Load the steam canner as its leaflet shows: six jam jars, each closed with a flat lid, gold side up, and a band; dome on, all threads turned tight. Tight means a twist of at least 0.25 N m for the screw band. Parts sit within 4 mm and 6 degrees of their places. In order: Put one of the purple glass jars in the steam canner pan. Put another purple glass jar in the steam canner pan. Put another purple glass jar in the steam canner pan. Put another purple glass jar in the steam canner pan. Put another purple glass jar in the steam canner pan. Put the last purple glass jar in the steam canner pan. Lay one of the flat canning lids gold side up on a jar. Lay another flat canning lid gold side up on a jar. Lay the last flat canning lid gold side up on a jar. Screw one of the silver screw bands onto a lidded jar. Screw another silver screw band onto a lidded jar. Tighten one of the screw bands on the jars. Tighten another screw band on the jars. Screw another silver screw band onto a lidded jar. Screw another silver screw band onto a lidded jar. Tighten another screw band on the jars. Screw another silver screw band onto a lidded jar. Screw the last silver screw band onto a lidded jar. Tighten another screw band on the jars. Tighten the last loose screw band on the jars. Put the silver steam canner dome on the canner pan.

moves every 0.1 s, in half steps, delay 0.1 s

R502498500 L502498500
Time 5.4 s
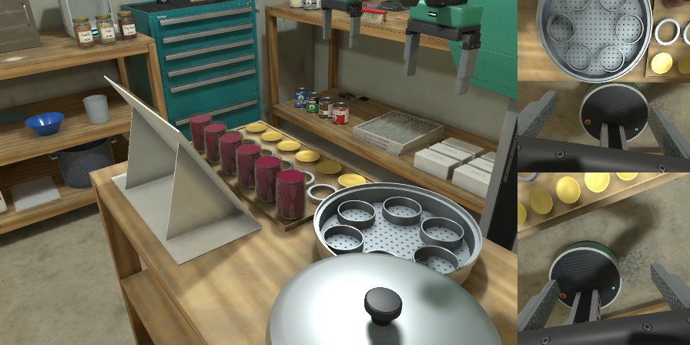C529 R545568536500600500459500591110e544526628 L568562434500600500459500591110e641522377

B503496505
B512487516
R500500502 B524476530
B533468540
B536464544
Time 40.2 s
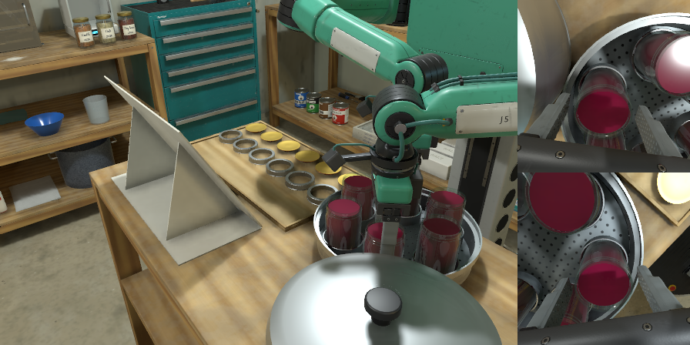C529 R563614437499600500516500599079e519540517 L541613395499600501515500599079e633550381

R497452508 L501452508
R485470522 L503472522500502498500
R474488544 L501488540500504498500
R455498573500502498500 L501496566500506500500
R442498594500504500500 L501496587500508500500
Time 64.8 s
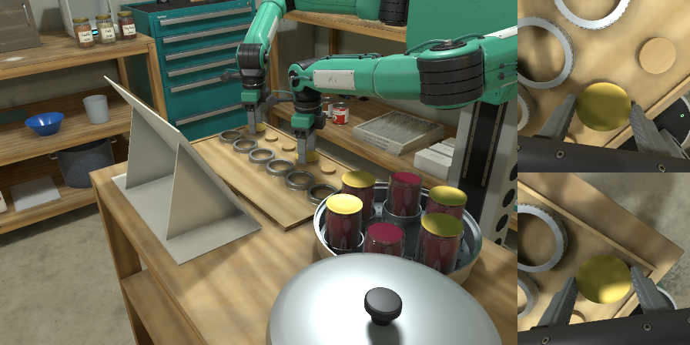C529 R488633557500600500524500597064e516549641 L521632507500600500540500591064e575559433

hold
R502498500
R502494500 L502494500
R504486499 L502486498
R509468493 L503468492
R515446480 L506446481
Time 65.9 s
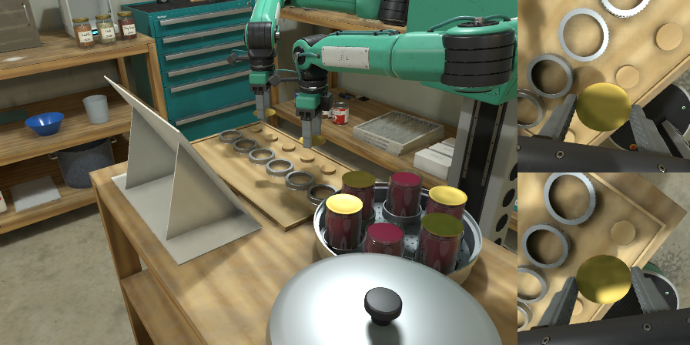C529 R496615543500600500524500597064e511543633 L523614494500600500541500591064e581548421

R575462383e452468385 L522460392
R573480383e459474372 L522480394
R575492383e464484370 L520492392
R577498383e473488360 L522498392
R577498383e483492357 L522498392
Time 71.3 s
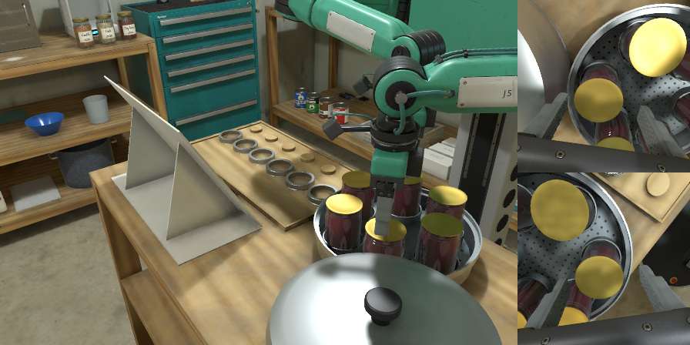C529 R562606439500600501524499597084e518535520 L541605397499600500535500594084e633545382

R417498586500504500500 L480498577500432500500e460494515
R408498597 L479498587500424500500e456494518
R406498599500504500500 L480496589500422500500e454492520
R405498601 L480498589500420500500e453494522
R404500599502504500500 L479498587500420500500
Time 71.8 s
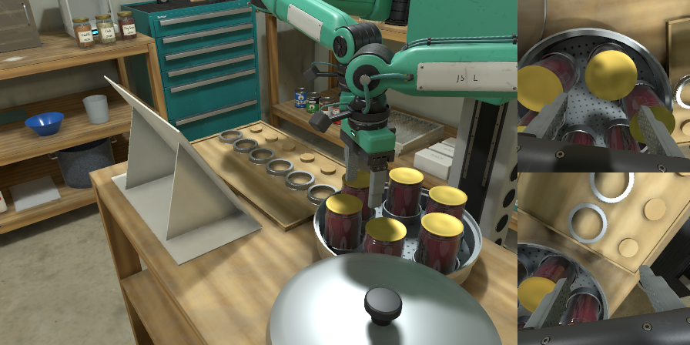C529 R538606463500600499527501596084e504534545 L535604418500600500470500595084e624544385

R406500599 L479498587500422500500
R406500599502504502500e481502614 L479498587500422500500
R406498599e489500612 L479500587500422502500
R406498599500504500500e495506612 L479500587500420502500e448494535
R406510599500504500500e500516607 L481510587500422502500e443496540
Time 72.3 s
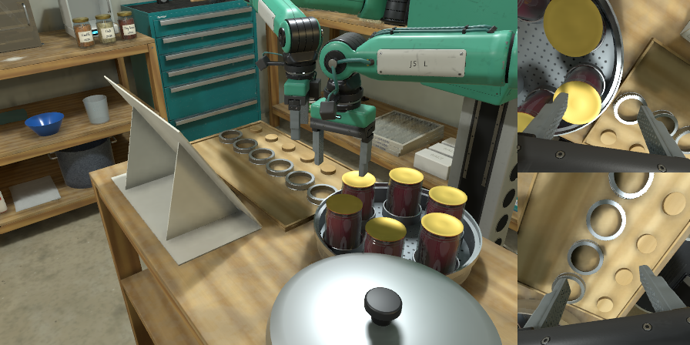C529 R513606488500600500529500596084e497534576 L529605441500600499415500553084e611542392

R408526597e504520594 L481524585500424500500
R422546581502502500500 L483546573500434500500
R440562562 L487564554500448502500
R465570537502502502500 L494570531500468502500
R484568518500502502500 L500568514502484502500
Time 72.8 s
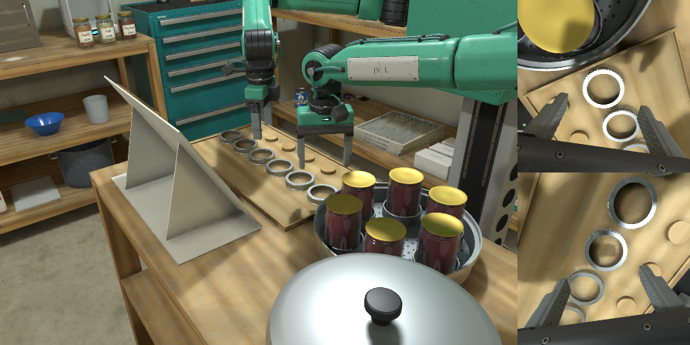C529 R494615508501600500531500595084e498540599 L525613458500600499400500501084e598545402

R499550506 L503550506
R502528502 L504532501
R502510500 L502512502500500500500
hold
hold
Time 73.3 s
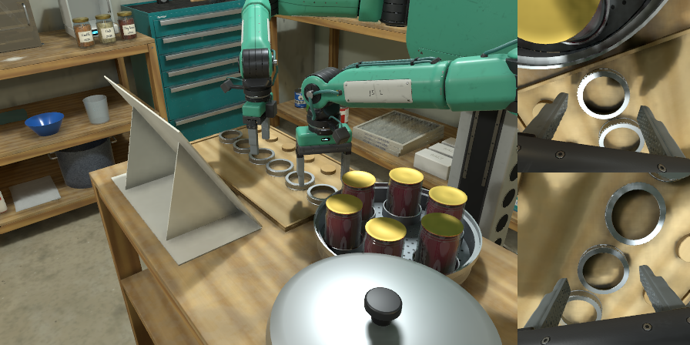C529 R491626511500600500532500595084e498546600 L524625461500600500400500494084e596552403

hold
hold
hold
R504498497 L504498497
R503498496 L503498496
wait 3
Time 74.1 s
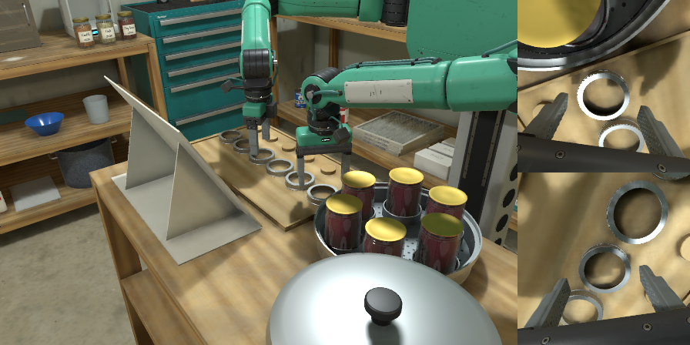C529 R491626510500600500532500595084e498546600 L524625460500600500400500494084e596552403

R504516501 L504516499e495502505
R504532501e497512494 L504534499e495514505
R504540501 L502540500
R502534500 L502534500
R504522499 L504522499
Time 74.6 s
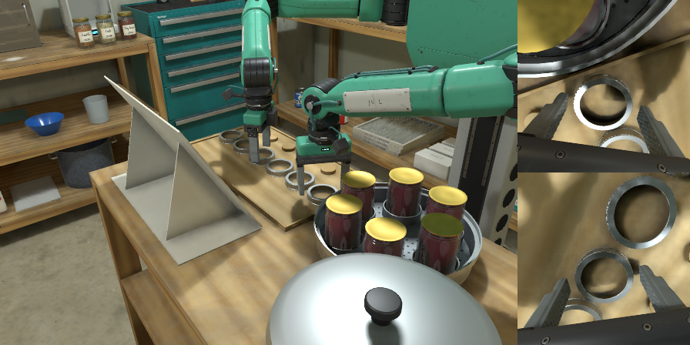C529 R492632510500600500532500595084e497547599 L524631460500600500400500494084e596554404

hold
hold
R502498500
R502498500
hold
R502498500500500500479 L502498500500500500478
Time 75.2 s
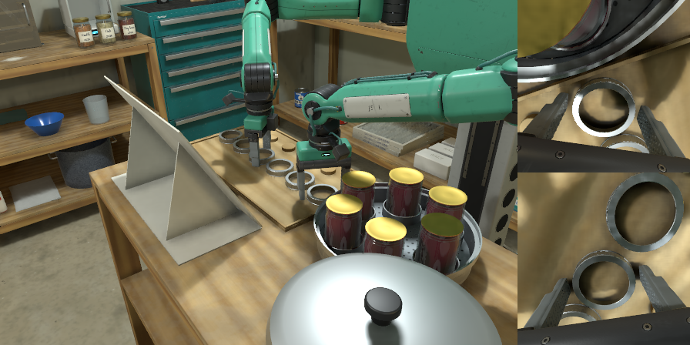C529 R492635510500600500532500595084e497549598 L524634460500600500400500494084e596556404

hold
hold
hold
R504492499 L502494500
R504486499 L502486500
R502468500500500502490 L502468500
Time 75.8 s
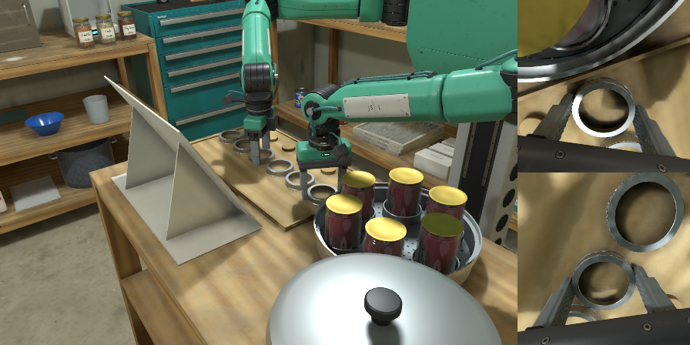C529 R492635510500600500532500595071e497549598 L524634460501600500400501494071e596556404

R502444500 L504446499
R504424497 L504426497
R505416493500498500500e502484500 L506418497e505456495
R511416476500488498500e500462482 L513416490e515452490
R520418453502476498500 L527416478500502500500e526454480
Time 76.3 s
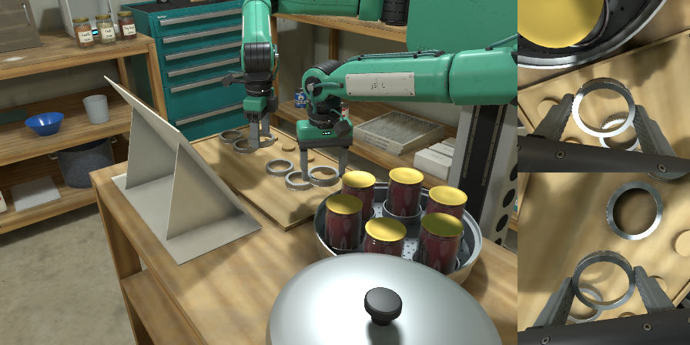C529 R492620509499600500532500595071e498544601 L525619460500600500400500494071e597549402

R532426421502462500500 L544426464
R545446395500450502500 L558448454500502500500
R548468379500442500500 L566470447500502500500
R550486374500438500500 L567484445500504500500
R550498374500438500500e511502369 L568496447
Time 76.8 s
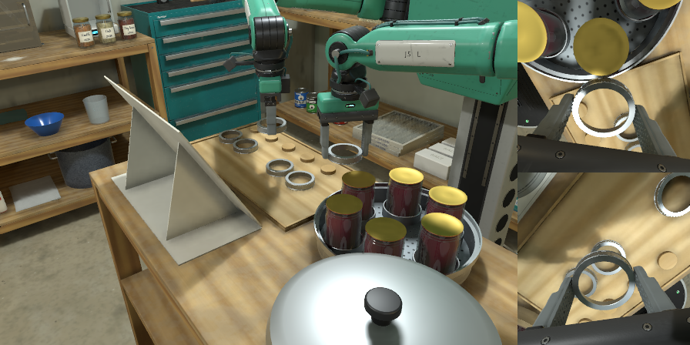C529 R500605489500600501496499600071e497536581 L536604450499600500400499496071e610540393

R552500374498438500500 L568498447500502498500
R550496376498438500500 L568498447500502498500e572498466
R550498376498438500500 L568498447500504498500e576498468
R550498376498438500500 L568498449e581502469
R550500376498438500500 L568498447500502500500e583506473
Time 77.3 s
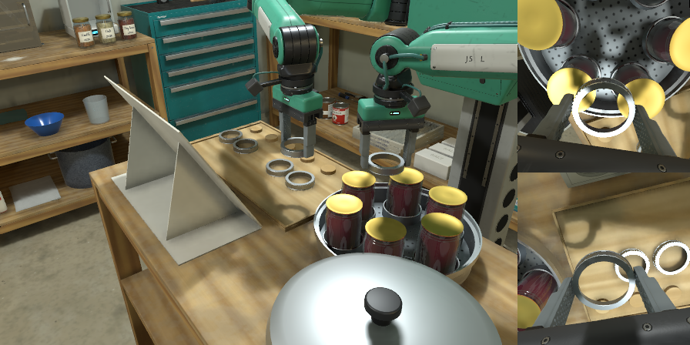C529 R513604456500600501443499582071e502537548 L553603436500600500400500498071e629540383

R548498377498438500500 L568498447500504500500e586504477
R548498379498438500500 L568498449
R544500389498444500500 L560500454500502498500
R536502408498454500500 L549502461500502498500
R526506436498466500500 L535504475
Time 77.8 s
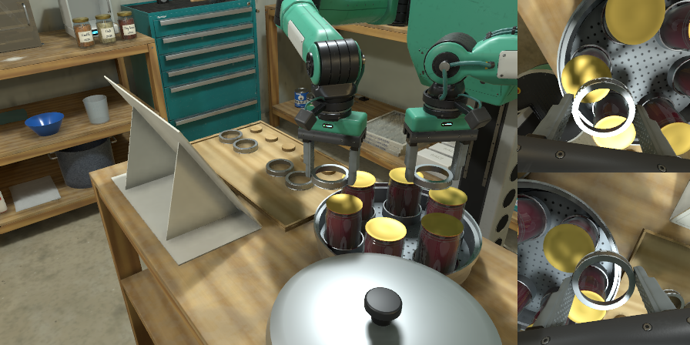C529 R526605424500600501409500540071e519542517 L570603422500600500400500501071e652541377

R512506466498480502500 L520504487
R502504488 L510504497
R498500500498498500500
hold
hold
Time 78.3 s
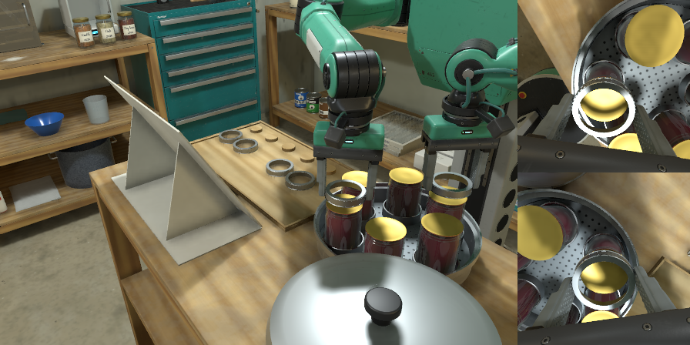C529 R529606414500600500403500524071e528545508 L575605417500600500400500502071e658543377

hold
hold
hold
R499500506 L499496506
hold
R499498506 L499498504
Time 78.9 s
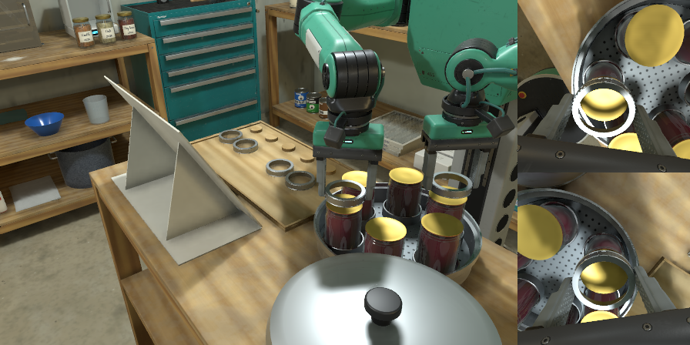C529 R529606414500600500403500524071e527545508 L575605417500600500400500501071e658543377

hold
hold
R500510502 L500510502
R502522500 L502522502
R502526500 L502526502
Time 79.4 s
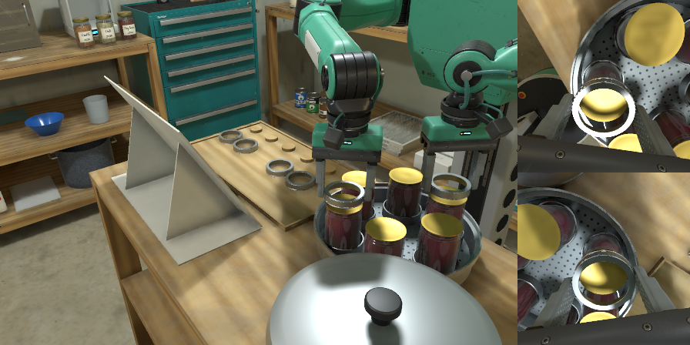C529 R529608414500600500403500524071e527545508 L575606418500600500400500502071e658543377

R502522502 L501520504
R501514504 L501514504
R501508504 L501508504
hold
hold
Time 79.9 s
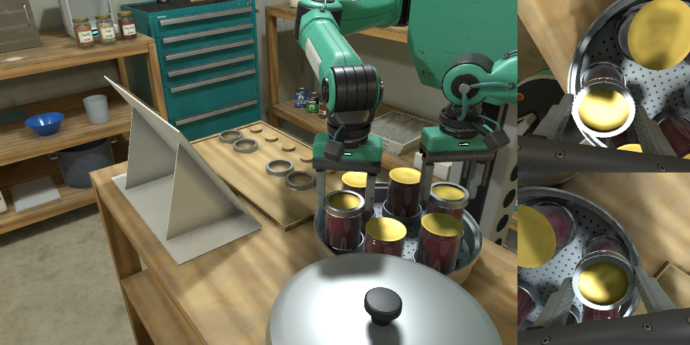C529 R529612414500600500403500524071e527548508 L575611418500600500400500502071e657545377

R501508504500528500500 L500506502500528500500
R501510504500558500500 L500508502500558500500e498498500
R501510504500586500500 L500510502502586500500
R500510502500602500500 L500510502502602500500
R500510502500612500500 L502510502502612500500
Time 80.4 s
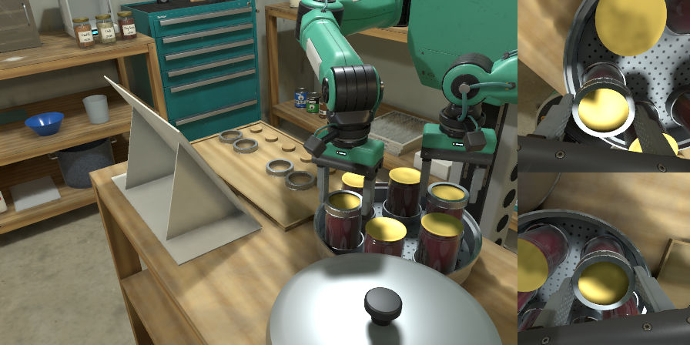C529 R529612414500600500423500564071e528548507 L575611418500600500411500545071e657545377

R500510502500614500500 L502510502502614500500e498506500
R500510502500614500500 L500510502502614500500
R502510502500614502500 L502510502502614500500e500500500
R502510502500614502500 L502510502502614500500e500504500
R502510502500616500500 L502510502502616500500e500506500
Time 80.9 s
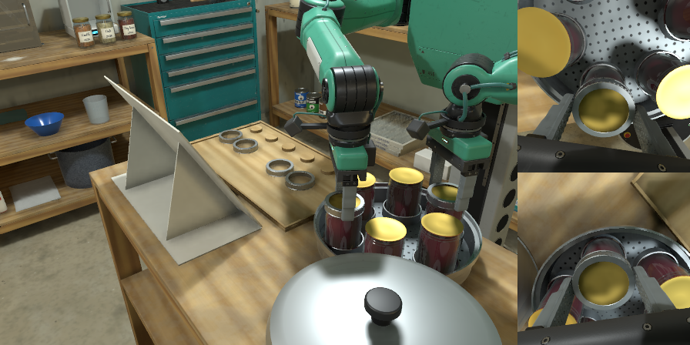C529 R529612414500600500513500599071e528547507 L575611418499600500490500600071e658545377

R500510502500616500500 L502510500502616500500e500508500
R500510502500614500500 L502510500502614500500e500504500
R502510502500614500500 L502510500500612500500e500502500
R502510502500614500500e507494493 L502510502500614498500e494504499
R502510502500612500500 L500510502500614498500e492504501
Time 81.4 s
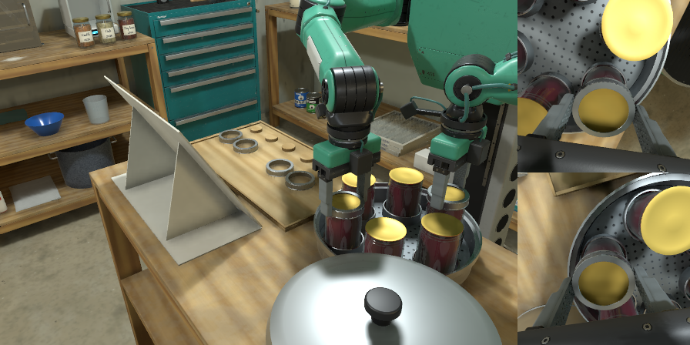C529 R529612414500600500591500541071e528546507 L575611418499600500580501561071e658545377

R502510502500614500500 L502510502500614498500e494502501
R500510502502614500500 L502510500500614498500
R500510500502614500500 L502510500500614498500
R500510502500614500500 L502510500500614498500
R500510502500614500500 L502510500500614498500e494500501
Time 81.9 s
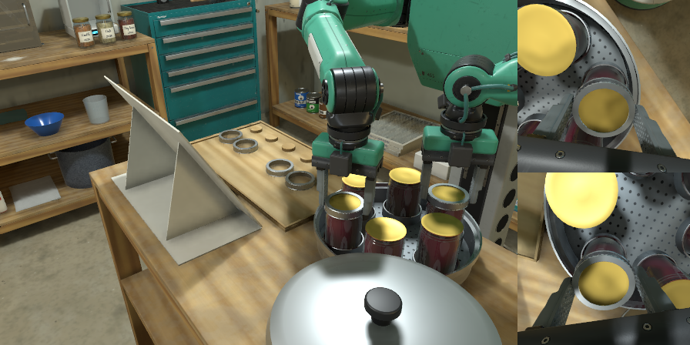C529 R529612414500600500588500453071e529543506 L575611418499600500596501474071e658545377

R500510502502614500500 L502510500500614498500e494496501
R500510502502616500500 L502510500500616498500
R500510502500616500500 L502510500500614498500
R501510504500612500500 L502510500500610498500
R501508504502592500500 L502508500500592498500e494500501
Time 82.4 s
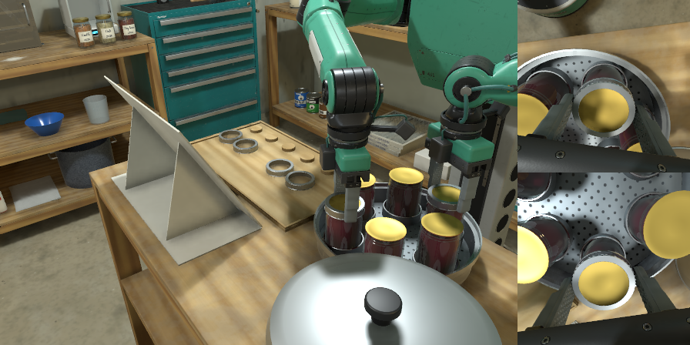C529 R529613414500600499496499400071e530541506 L575611418500600500519500402071e658545377

R501508504502568500500 L502508502500568500500
R501506504500538500500 L500508502500538500500
hold
hold
hold
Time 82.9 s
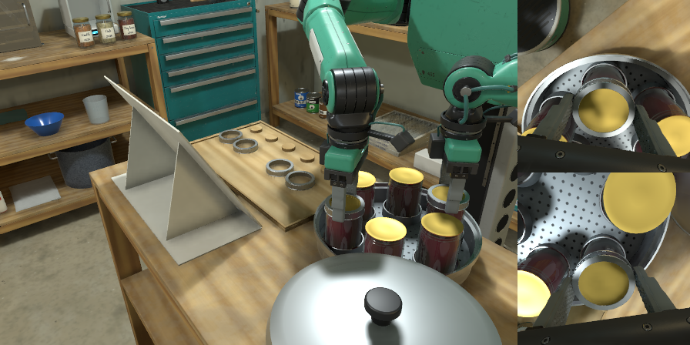C529 R529613414500600499457499410071e530539506 L575612417500600500478500402071e658545377

R501502504502500500514 L500502502500500498513
R501500504 L500500502
L500498502
R501496504500496500500 L503494504500496500500
R503492504498474500500 L503492504500474502500
R503492504498446500500 L501494504498446500500
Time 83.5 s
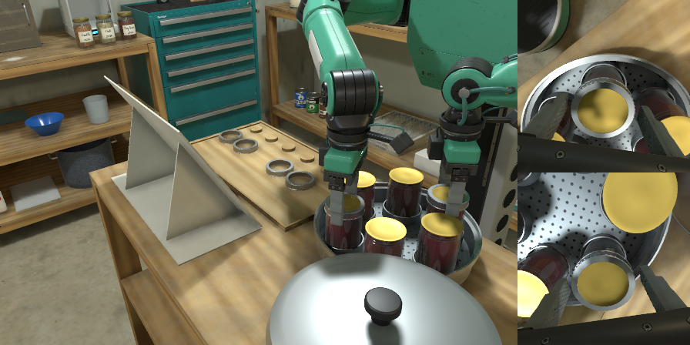C529 R529613414500600500457500409085e530539506 L575612417501600500479500402084e658545377

R501494504500418500500 L500494502498418500500
R499494504500398500500 L499494504500398500500e496496501
R501492504500390500500 L500492502500390500500
R503490504500388500500 L500490502500388500500
R501492504500388500500 L502492502498388500500e500498500
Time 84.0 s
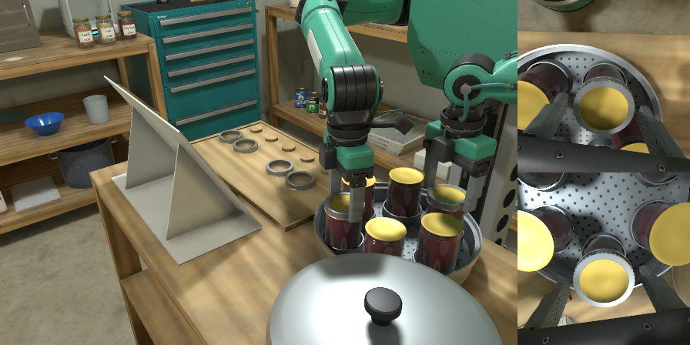C529 R529611414500600500530500404085e529540507 L575610417500600500550500414084e658545377

R500492502500388500500 L503492504498390498500e496492501
R500492502500388500500 L501492504500388498500e496492501
R501492504500388498500 L498492502500388500500e498498500
R501490504500388498500 L500492502500386500500e500498500
R501492504500388500500 L501492504500388500500e498500500
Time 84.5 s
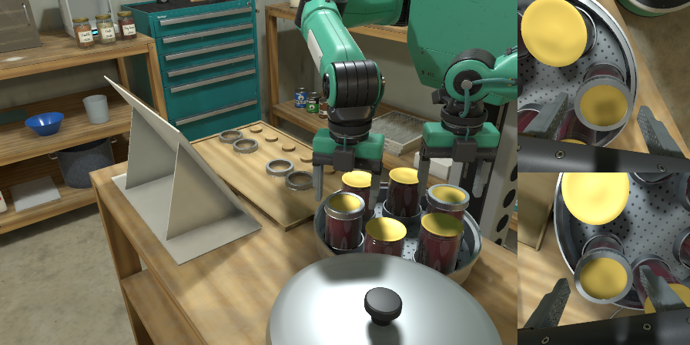C529 R529610414500600500593500465085e529542507 L575609417500600500599500486084e658543377

R502492502498388500500 L501492504498388500500e496498501
R500494502500388498500 L500494502498388500500e496500501
R501498504500388498500 L500496502500388500500
R503498504500388500500 L500498502500388500500e498498500
R501498504498388500500 L502500502500388498500
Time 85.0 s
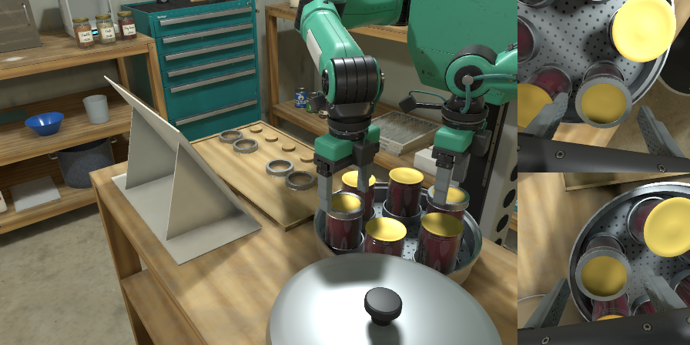C529 R529608414500600501580500560085e528543507 L575607417499600500565501576084e658543377

R501498504500392500500 L501498504500392500500
R501498504500410500500 L501498504500410500500e496500501
R502498502500434500500 L500498502500434500500
R500498502500464500500 L500498502500464500500
hold
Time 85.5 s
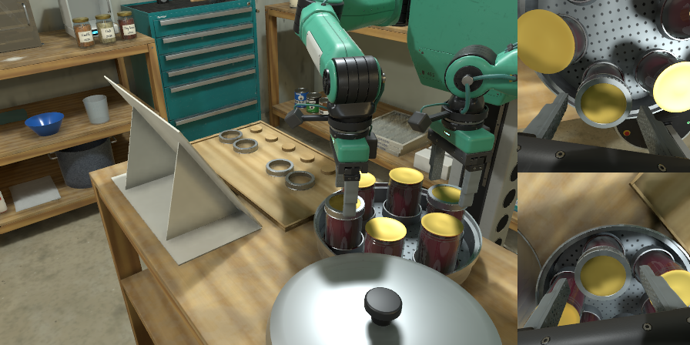C529 R529608414500600500498500600085e528545508 L575607417500600500475500597084e658542377

R501498504500498500500 L500498502500498500500
hold
hold
R502498502500502500469 L503498504500502500469
hold
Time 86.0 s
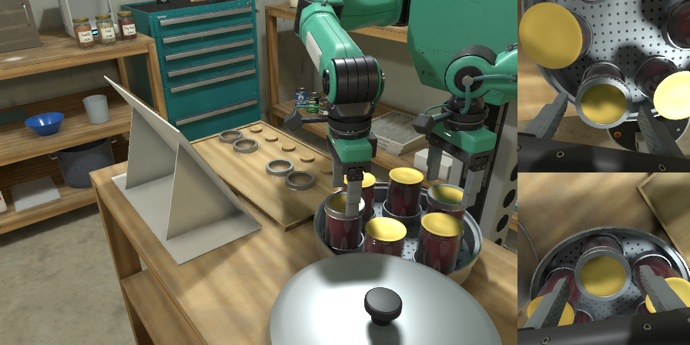C529 R529608414500600500492500600085e528545507 L575607417500600500470500595082e658543377

hold
hold
R499504504 L498504502
R499516504 L500516502
R500526502 L500528502
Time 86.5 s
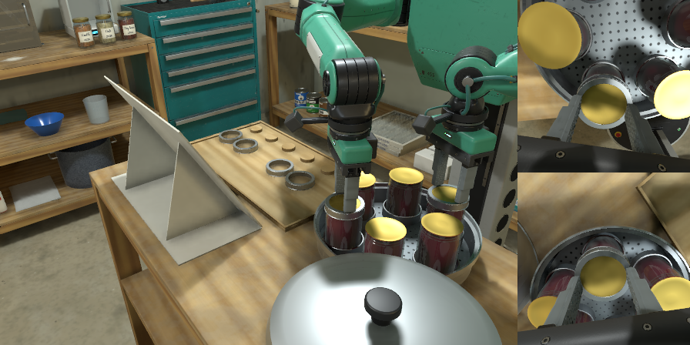C529 R529609414500600500492500600054e528545507 L575608417500600500470500595053e658543377

R501536504 L502536502
R500546502502504498500 L502544502500504498500
R500550500502526498500 L502546502502526498500
R500550500502552498500 L502546500501552496500
R500550498502576498500 L504546499501576496500
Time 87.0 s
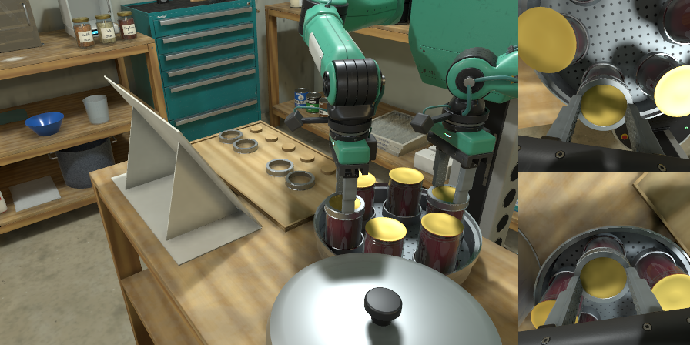C529 R529609414499600499505501600054e529546506 L575608417498600499482500598053e658544377

R500550498502590498500 L504544497501592496500
R500548498502596500500 L504544497501598496500
R500548498502598500500 L503544496499598496500
R500548498502598500500 L503544496500598498500
R500548498500598500500 L503544496500598498500
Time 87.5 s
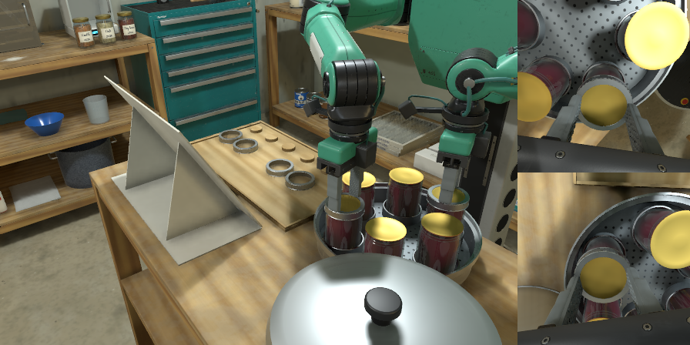C529 R529610414500600500576500565054e530546506 L575609418499600500559501581053e658545376

R498548498500598500500 L503544496500598498500
R498548498502598500500 L503544496500598498500
R498548498502598500500 L503544496500598498500
R498548498502598500500 L503544496500598498500
R498548498502598500500 L503546496500598498500
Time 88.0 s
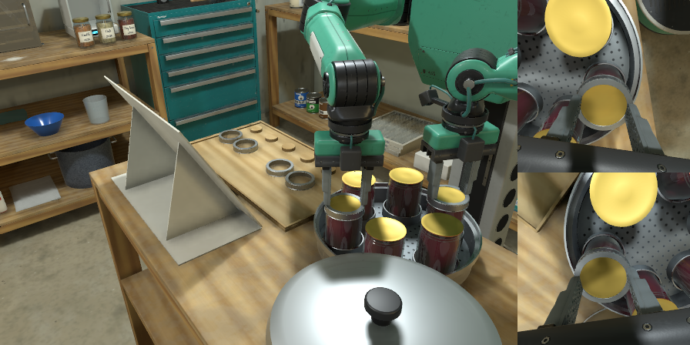C529 R529610414500600499599500484054e530545506 L575609418499600500600501506053e658547376

R498550498502598500500 L503544496500598498500
R498550498502598500500 L503544496502598498500
R498550500502598498500 L503546496502598498500
R498548500502598498500 L503546496502598498500
R498548500502598498500 L503546496502598498500
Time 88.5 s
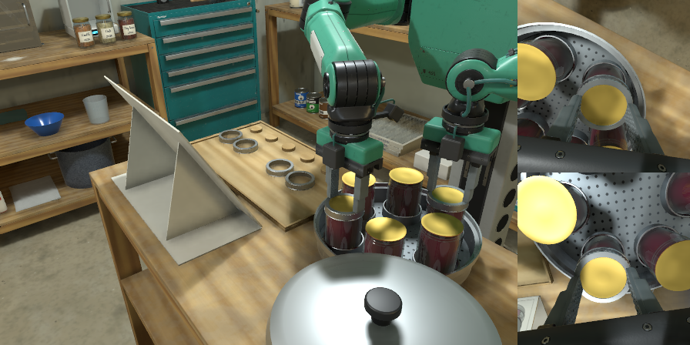C529 R529610414500600499551499414054e530544506 L575609417499600499569500428053e658548376

R498550500502598498500 L503544496501598496500
R500550500502598498500 L503544496501598496500
R500550498502584500500 L501544496501586496500
R502550498502564500500 L501546496500566498500
R500550498500544498500 L503546496500544498500
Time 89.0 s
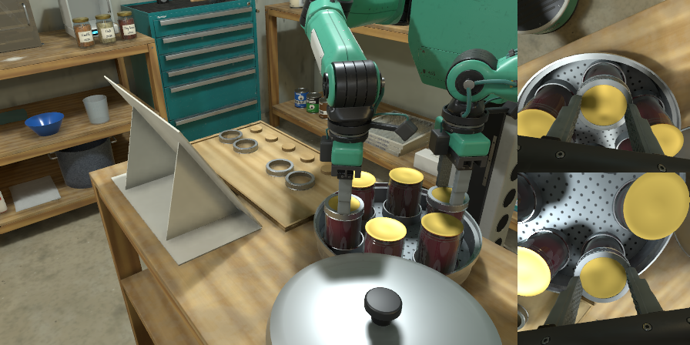C529 R529610414499600500473499404054e530543505 L575609417499600500496500400053e659549376

R500550498500528498500 L503546496499528496500
R500550498502516498500 L503546496499516496500
hold
hold
R502520502 L504516499
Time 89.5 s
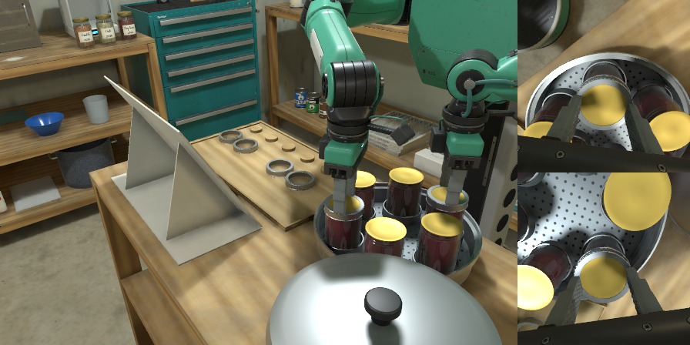C529 R529610414500600499457499410054e530543505 L575609418498600500479500402053e659550376

R503492506 L504488503
R503482506 L503478506500502498500
R503474510498500500500 L501472510500500500500
R499472524498492500500 L496472517498490500500
R487476540500480500500 L485476522498476500500
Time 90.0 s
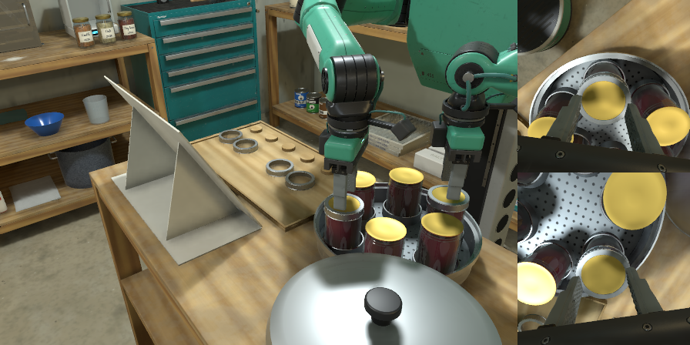C529 R529607414500600500457500409054e528540507 L575605418500600500479500402053e659548376

R472488564500460500500 L464488535500454500500e446486507
R462498590500442500500 L450498547500434500500
R452500611500430500500 L439502559500420498500
R450498622500424500500 L436500565500414500500
R448500626500420500500 L434500567498410500500e406494525
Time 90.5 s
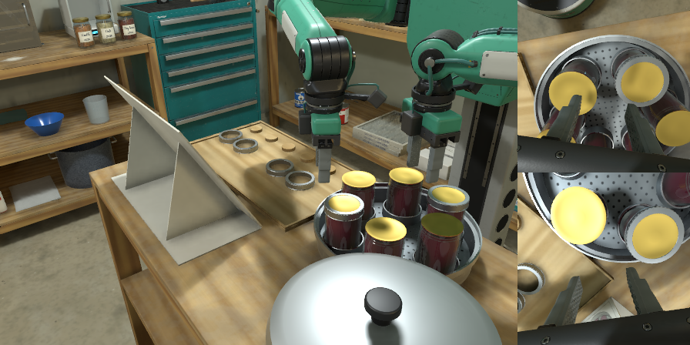C529 R521605432500600500495500400054e514535525 L565603427500600500524500403053e644546378

R448502626502418498500 L434500565498408500500e405494531
R448502626502418498500 L434500565498408500500e410494534
R448502626502420500500 L434502565500408502500e414500538
R448500626500420500500 L432500566500408502500e417498541
R448500626502420500500 L432500566500408502500e416498548
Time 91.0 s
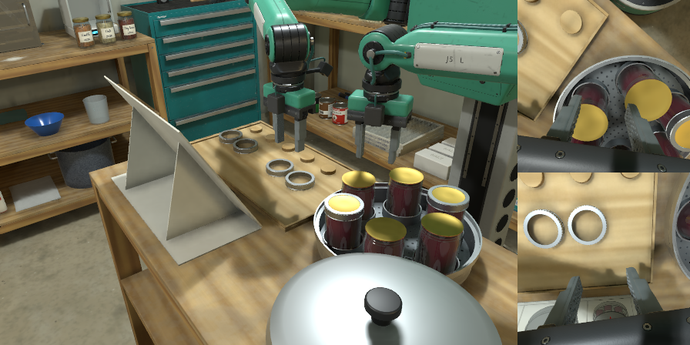C529 R508605464500600500563500422054e500534556 L548603444501600500587500451053e621544386

R448502626502420500500 L434502565498408500500e418498551
R448504624502420500500 L434504565498408500500e421502555
R448514624500418500500 L434516565500408502500e423508559
R450530624500420500500 L434532563500410502500e431516558
R450554624502420500500 L436552563500410502500e430528564
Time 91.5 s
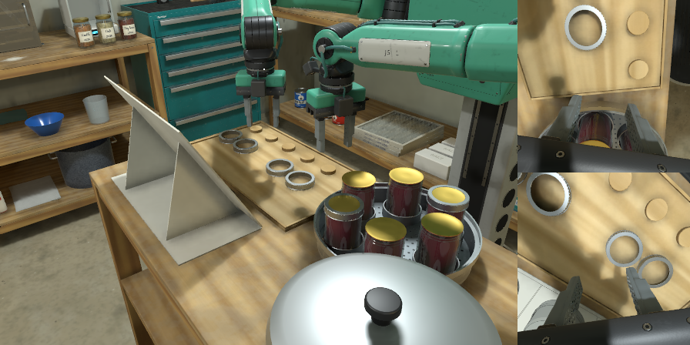C529 R494606496500600500599500483054e497537589 L530604461500600500595500530053e601543400

R453568617502422500500 L437566561498412502500e432540568
R457572603502432500500 L447574554500422502500e442544562
R467566583502444500500 L457568542500438502500
R481548553502464500500 L475550525500460502500
R494526527500482500500 L489528511500480502500
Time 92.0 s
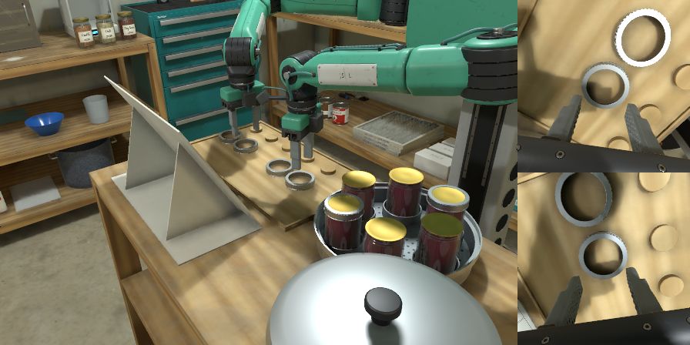C529 R481623526500600500588500548054e501545613 L514622477500600500548500588053e585552416

R499510508 L498510502500492502500
R502502502500498500500
L502500500
R502498500
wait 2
R504498497 L504500497
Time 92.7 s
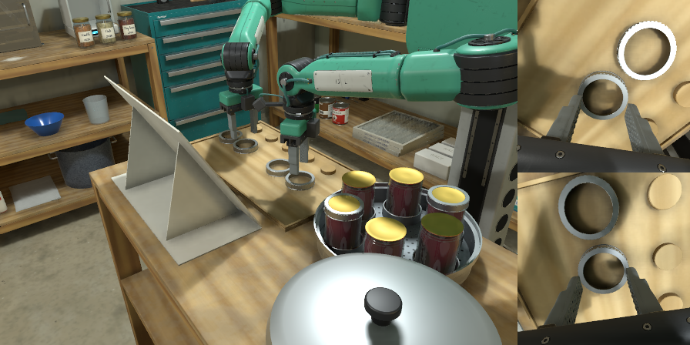C529 R480626528501600500585500552054e502547616 L513624478500600500543500590053e583554418

R505498495 L505500495
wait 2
R502498500
hold
R502498500500500502531 L502498500500500500531
hold
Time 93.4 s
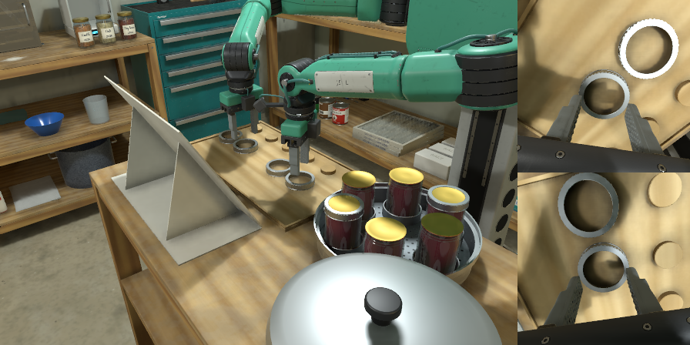C529 R480626527500600500585500552054e502547615 L513624477500600500543500590053e584554417

hold
hold
hold
hold
hold
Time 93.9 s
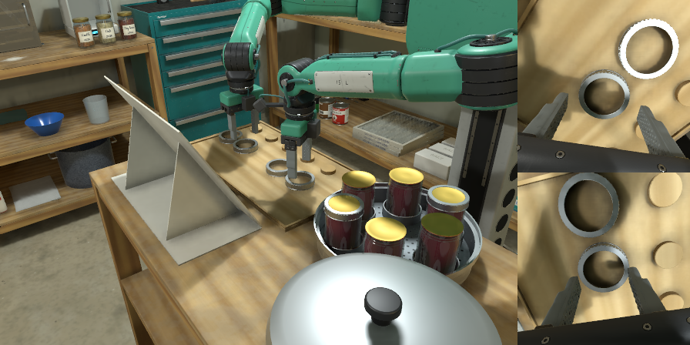C529 R481626527500600500585500552058e502547615 L513624477500600500543500590084e584554417

hold
R502504500 L504504499
R502520500 L504522501
R502538500 L504538501500498500500
R502542500 L502544500
